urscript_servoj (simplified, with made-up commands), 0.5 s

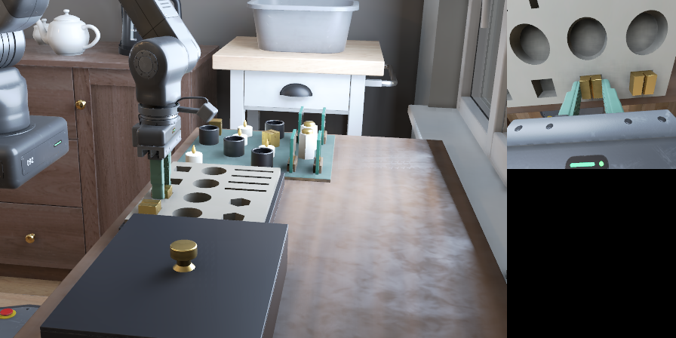R joints 17 47 96 0 37 -17, 481 -196 55, 0 0 -100, 1 -100 0, 30. Torso joints 435. Base. Camera 800 -1253 464, -14 94 -32, 99 15 1
servoj([0.2950, 0.8289, 1.6718, -0.0032, 0.6409, -0.2982])
rq_move(186)
set_torso([0.435])
set_base([0.000, 0.000, 0.0000])

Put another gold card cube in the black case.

servoj([0.2943, 0.8122, 1.6697, -0.0029, 0.6601, -0.2944])
rq_move(151)
set_base([0.000, 0.000, 0.0001])
